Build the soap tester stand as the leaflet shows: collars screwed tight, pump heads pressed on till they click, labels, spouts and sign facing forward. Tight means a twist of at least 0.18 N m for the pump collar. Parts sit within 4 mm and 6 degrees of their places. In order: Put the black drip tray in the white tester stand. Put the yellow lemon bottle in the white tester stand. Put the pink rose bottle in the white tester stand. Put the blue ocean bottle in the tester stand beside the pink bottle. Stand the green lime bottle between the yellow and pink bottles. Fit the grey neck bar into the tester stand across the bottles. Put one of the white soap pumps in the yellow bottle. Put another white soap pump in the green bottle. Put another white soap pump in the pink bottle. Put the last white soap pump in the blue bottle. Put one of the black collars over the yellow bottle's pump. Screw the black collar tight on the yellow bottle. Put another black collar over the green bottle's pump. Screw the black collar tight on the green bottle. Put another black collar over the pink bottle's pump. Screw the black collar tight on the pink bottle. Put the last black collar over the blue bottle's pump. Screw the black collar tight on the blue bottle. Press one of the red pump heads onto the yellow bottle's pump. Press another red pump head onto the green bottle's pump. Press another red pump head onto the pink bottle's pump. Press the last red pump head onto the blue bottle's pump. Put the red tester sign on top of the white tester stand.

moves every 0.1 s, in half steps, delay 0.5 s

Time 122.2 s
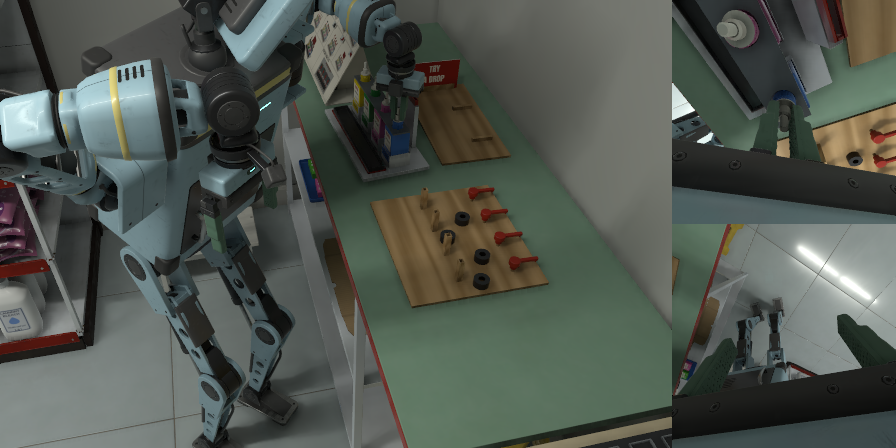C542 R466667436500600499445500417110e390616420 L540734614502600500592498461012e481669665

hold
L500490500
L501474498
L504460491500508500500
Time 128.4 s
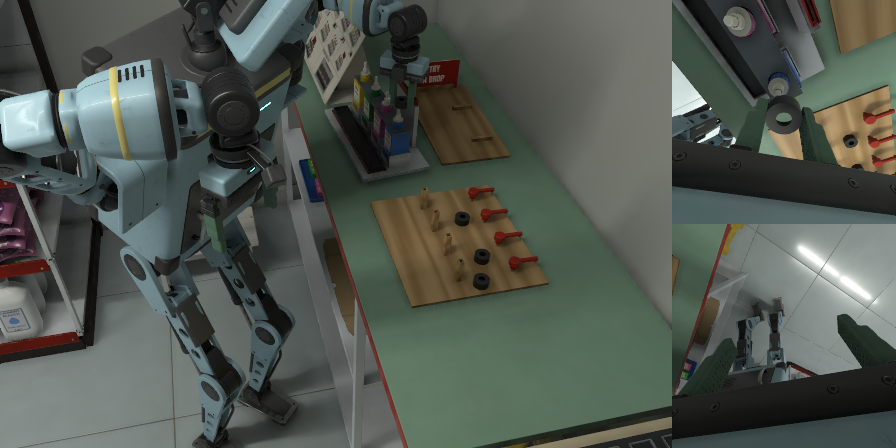C542 R466667436500600500445500417110e390616420 L540723615501600498594499467034e484669665

L461500620502400501500e445492486
L465500611502408501500e461492490
L470502587502426501500e474494494
L480504559502450501500e486498497
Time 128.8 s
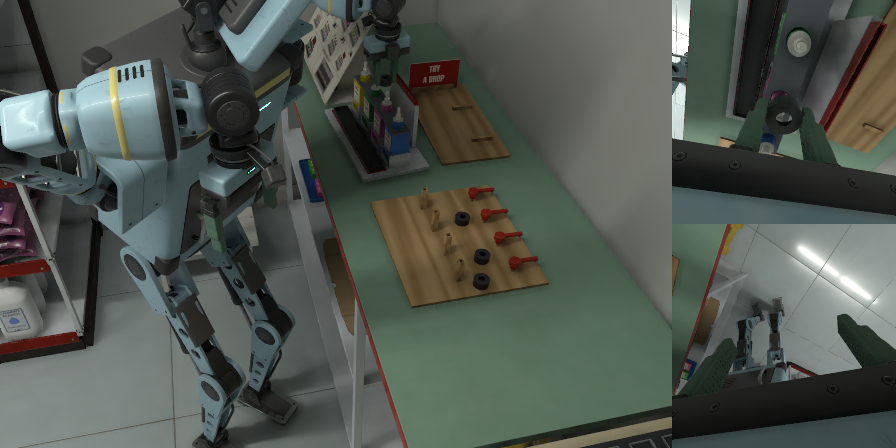C542 R466667436500600500445500417110e390616420 L532723643501600499589500545034e459667665

L491504533502472501500
hold
hold
hold
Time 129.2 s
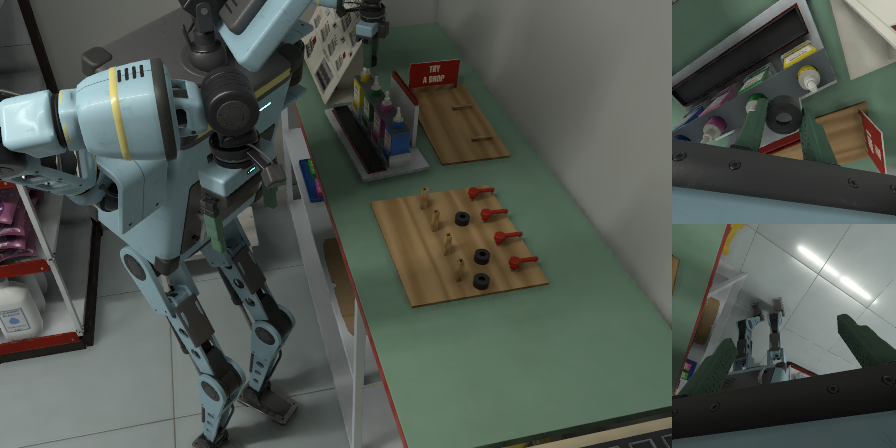C542 R466667436500600499445500417110e390616420 L523723668501600499536501593034e446666662

L500500500
hold
L500506500
L500514500502500501500
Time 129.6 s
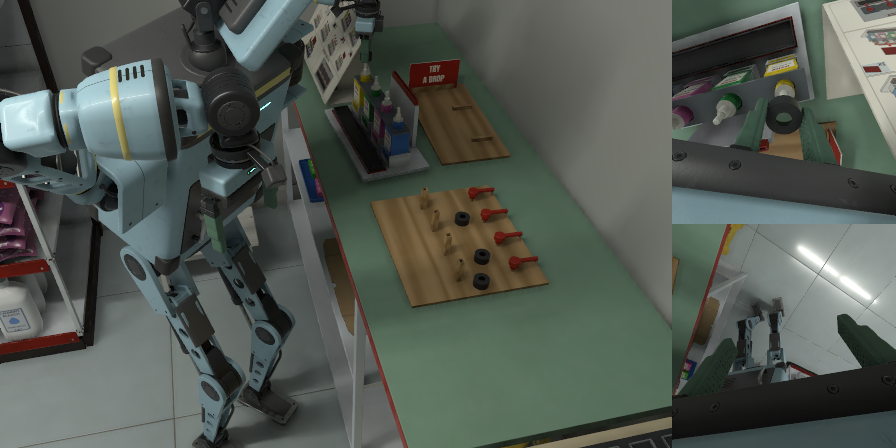C542 R466667436500600499445500417110e390616420 L521723675501600500518500598034e445665662

L502528501
L502538501
L500542500
L500540500
L500530500
L500518500
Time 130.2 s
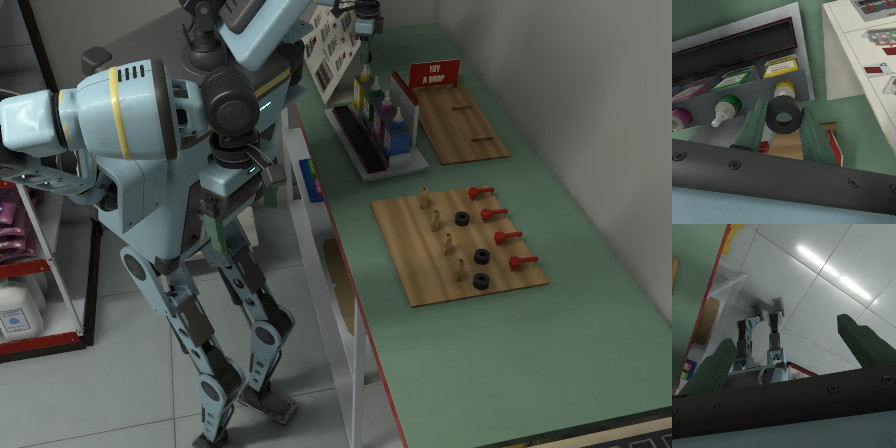C542 R466667436500600499445500417110e390616420 L521725675500600500518500598034e445666662

L500510500
hold
hold
L500504500500544500500e498508499
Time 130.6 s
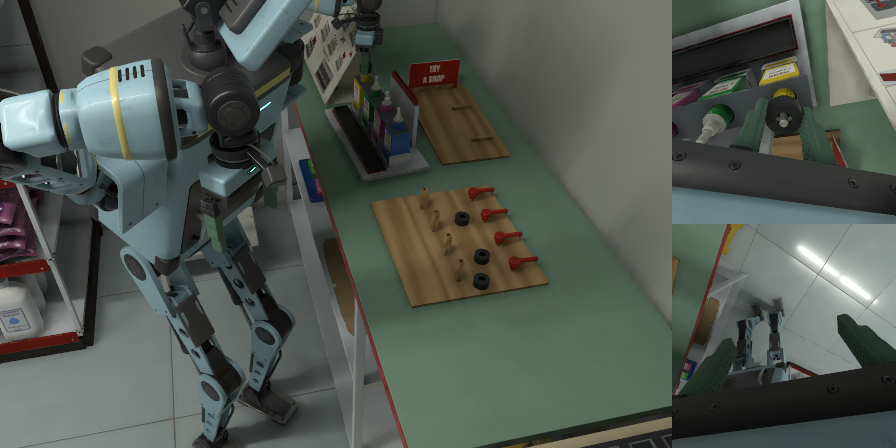C542 R466667436500600499445500417110e390616420 L522734675500600500518500598034e446668662

L500504500500588500500
L500504500500604500500e498508499
L500504500498606499500
L500504500498606499500
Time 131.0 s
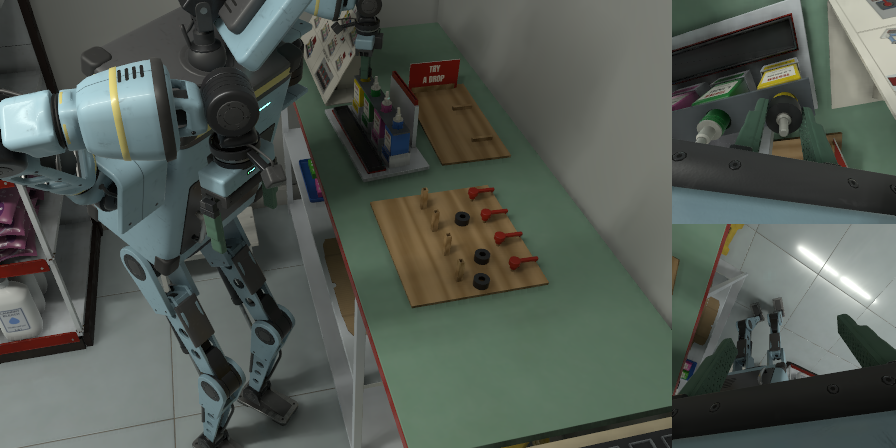C542 R466667436500600499445500417110e390616420 L522736675500600501518499598034e446669662

L501504498500606500500e500504500
L501504498499606502500
L501504498497606501500e499506502
L498504499497606501500
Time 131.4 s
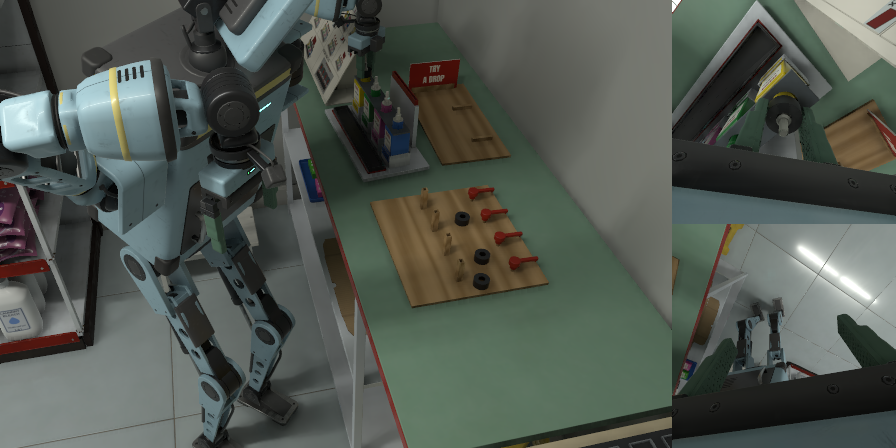C542 R466667436500600499445500417110e390616420 L522736675500600501572499569034e446670662

L499504497497606501500e498506499
L499504497499606502500
L498504499499606502500
L498504499497606501500e499506502
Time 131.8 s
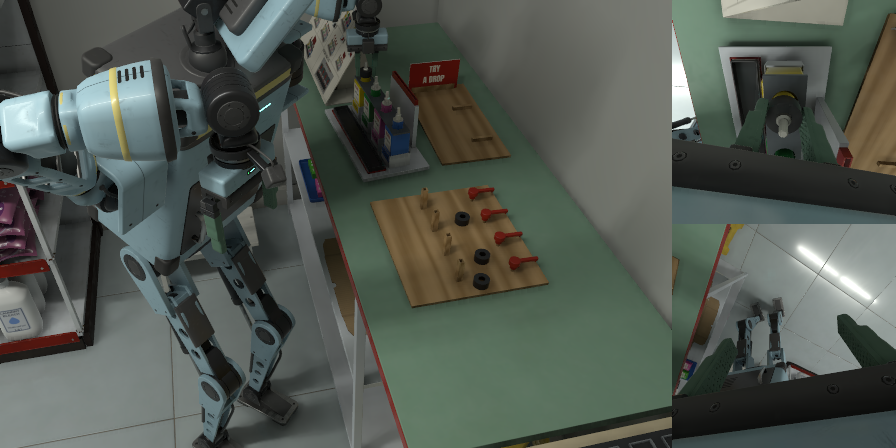C542 R466667436500600499445500417110e390616420 L522736675500600501600500497034e446670662

L498504499497606501500
L498504499499606502500e500504500
L498504499499606502500
L498504499499606502500e500504500
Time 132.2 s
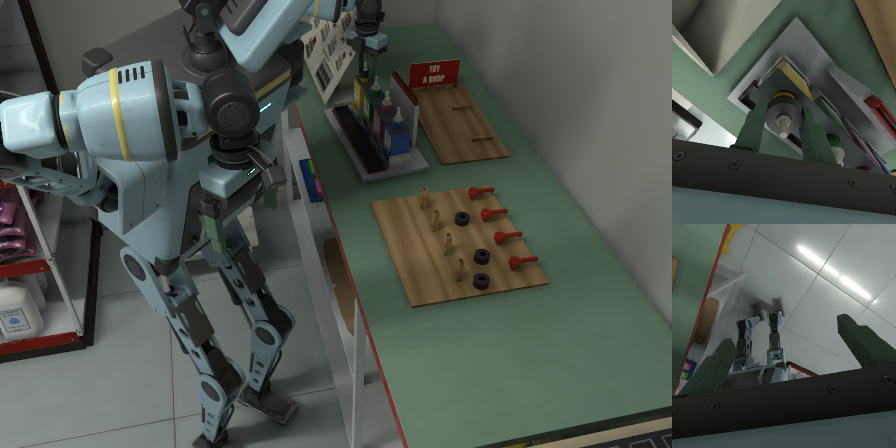C542 R466668436500600499445500417110e391616420 L522736674501600501568500427034e445671662

L498504499499606502500
L498504499499606502500
L498504499499600502500e502504501
L498504499499562502500
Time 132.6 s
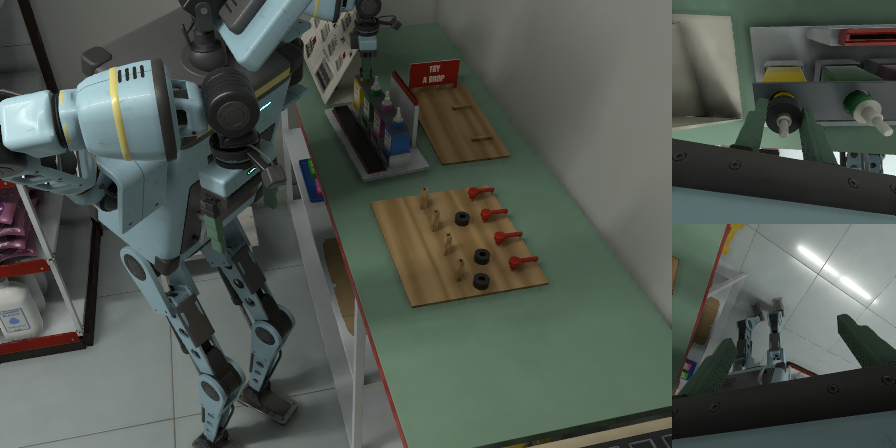C542 R466668436500600499445500417110e390616420 L522736675501600501495501400034e445671662

L498504499499522502500
hold
hold
L498504499499500502511
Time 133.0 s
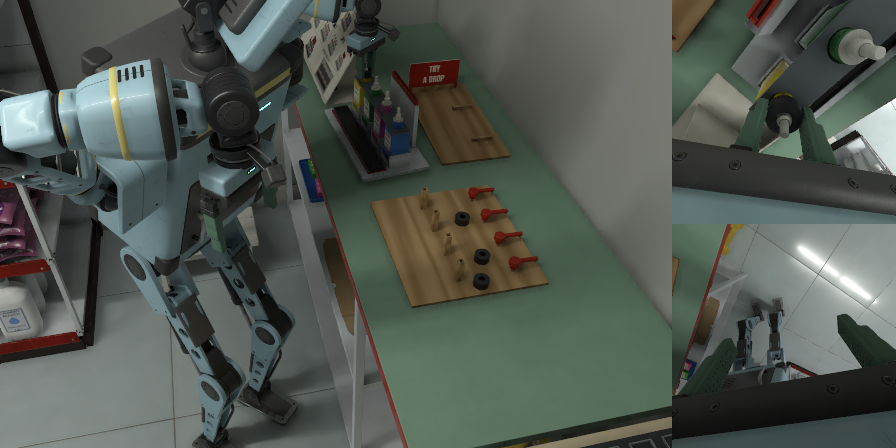C542 R466667436500600499445500417110e390616420 L522736674501600501426501433034e445671662

hold
hold
hold
L500498500500494500500
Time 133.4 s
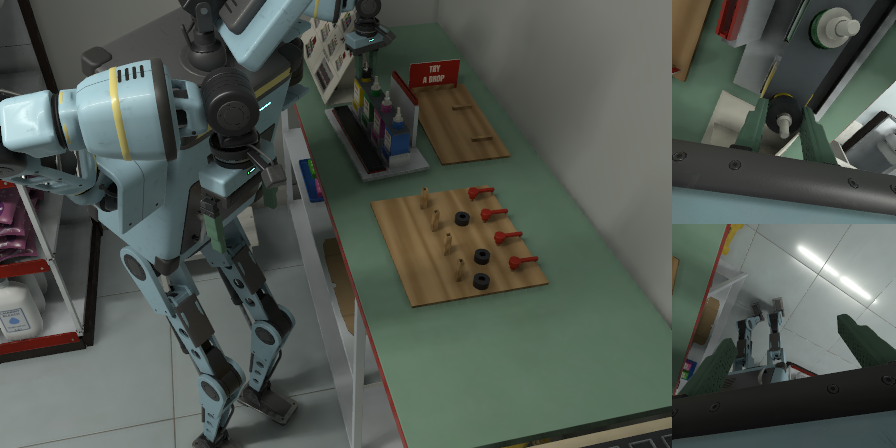C542 R466667436500600499445500417110e390616420 L522736674501600501415501448034e445672662

L499496502502456501500
L499496502502416501500e500498500
L500498500500400500500
L500498500500396500500
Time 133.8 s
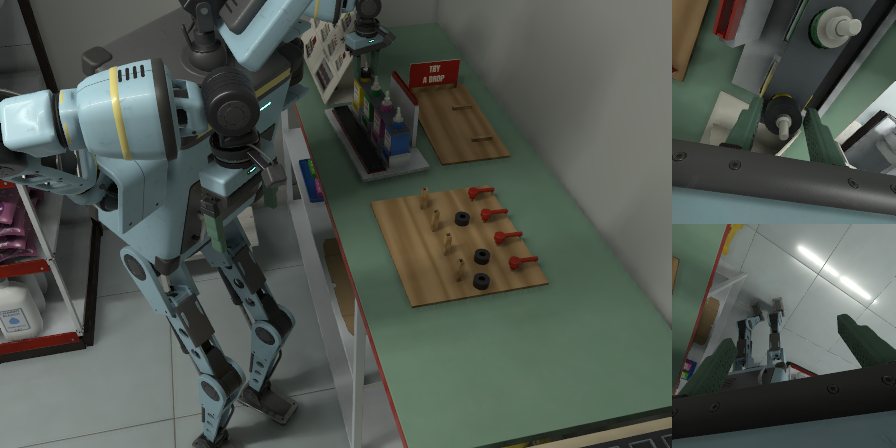C542 R466667436500600499445500417110e390616420 L522737674501600500415501447045e445672662

L500500500500396500500e500500500
L501500498500396500500
L500500500500396500500e500500500
L500500500500396500500
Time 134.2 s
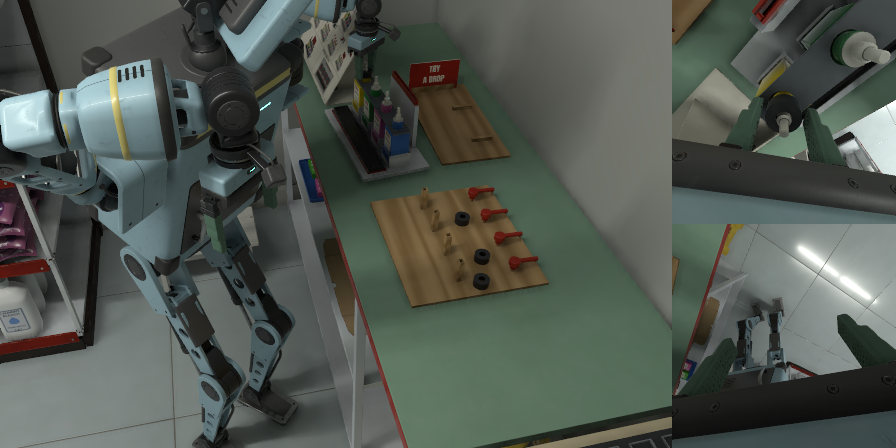C542 R466667436500600499445500417110e390616420 L521736675500600501444501417045e445671662

L500500500500396500500e500500500
L500500500502396501500
L500500500502394501500e502500501
L500500500500396500500
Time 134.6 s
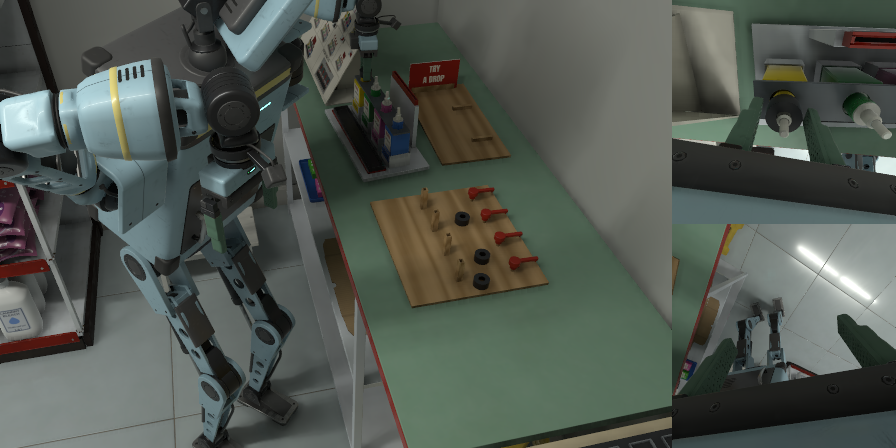C542 R466667436500600499445500417110e390616420 L521736674500600500520500402045e445671662

L500500500500396500500
L500500500500396500500e500498500
L500500500500396500500
L500500500502394501500e500500500
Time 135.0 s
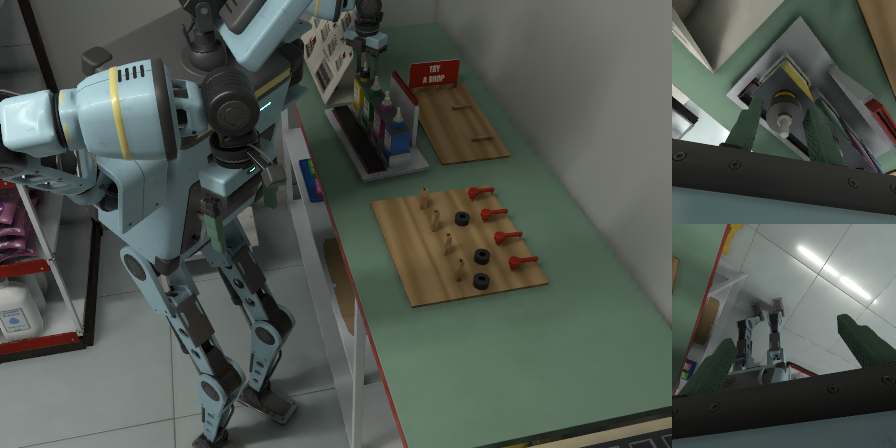C542 R466667436500600499445500417110e390616420 L522736675500600501584500446045e445670662

L500500500502394501500
L500500500500396500500
L500500500500396500500e500498500
L500500500502404501500
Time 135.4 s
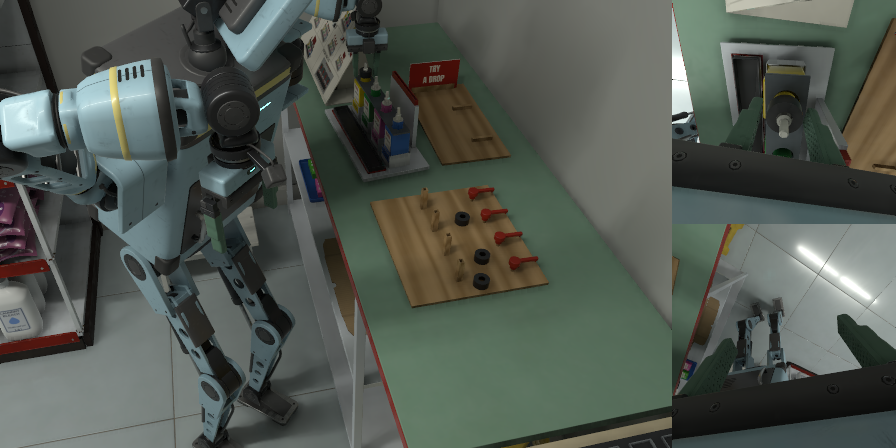C542 R466667436500600499445500417110e390616420 L522736674500600500598500522045e446670662

L500500500502440501500
hold
hold
L500500500500500500500
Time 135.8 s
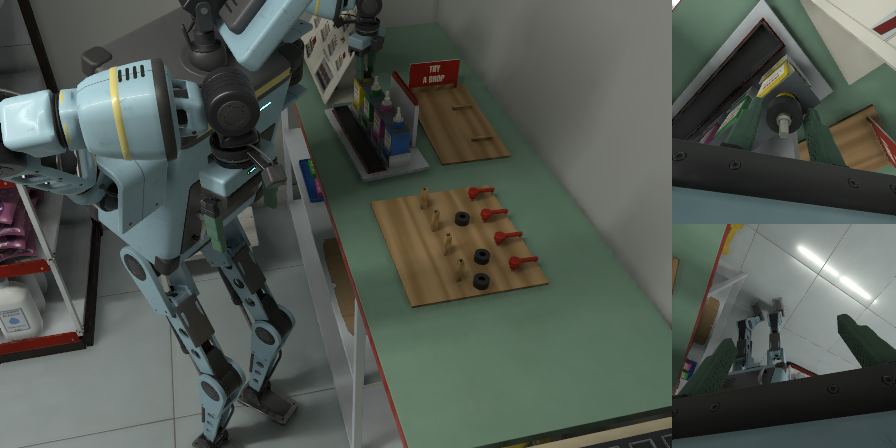C542 R466667436500600499445500417110e390616420 L521736674500600500552500585045e446669662

hold
L500500500500500500460
L500500500500500500460
L500500500500500500460
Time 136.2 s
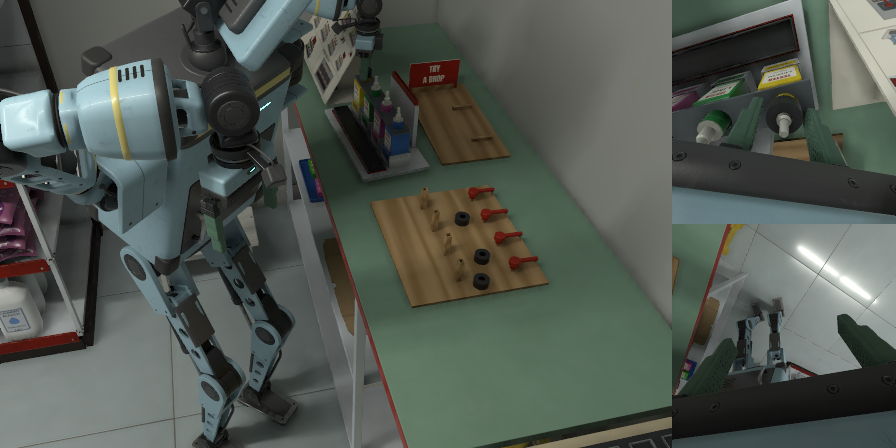C542 R466667436500600499445500417110e390616420 L522736674500600500518500598045e446668662

L500500500500500500490
L500500500500508500490
L500500500500544500490e498508499
L500500500498584499500
L500500500498602499500
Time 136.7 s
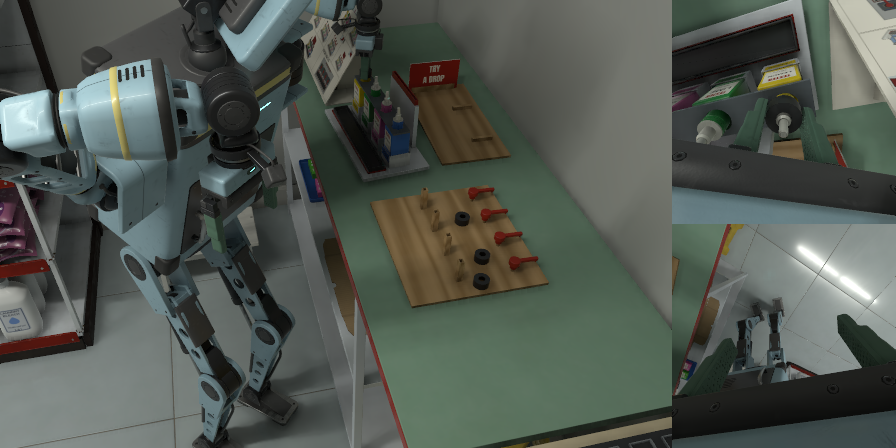C542 R466667436500600499445500417110e390616420 L522736674500600500518500598035e446668662

L500500500498604499500e497506501
L501500498498604499500
L501500498498604499500e500506500
L501500498498604499500
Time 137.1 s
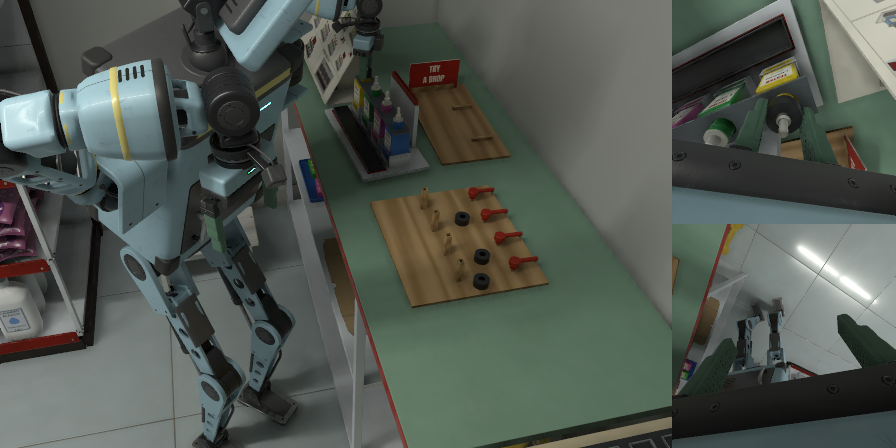C542 R466668436500600499445500417110e390616420 L522736674500600500540500591035e446669662

L501500498497606501500e500506500
L500500500497606501500
L500500500498604499500
L500500500498604499500e498506499
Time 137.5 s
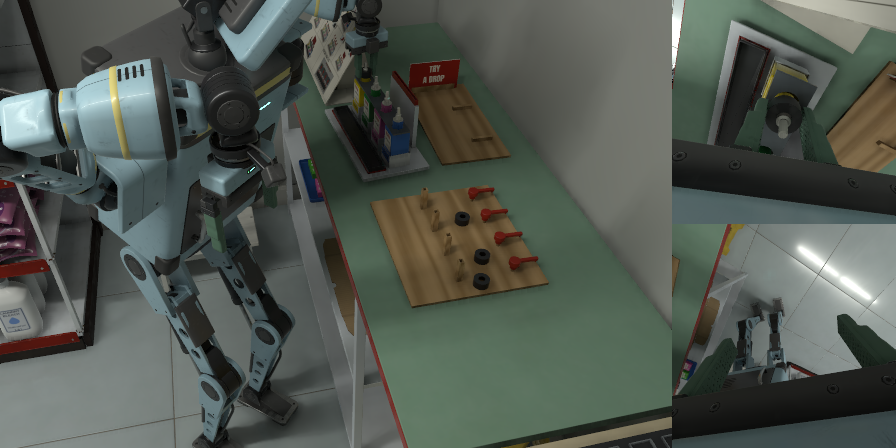C542 R466667436500600499445500417110e390616420 L522736675500600501593500536035e446670662

L501500498498604499500
L501500498498604499500
L499502497498606499500e497504501
L499502497497604501500
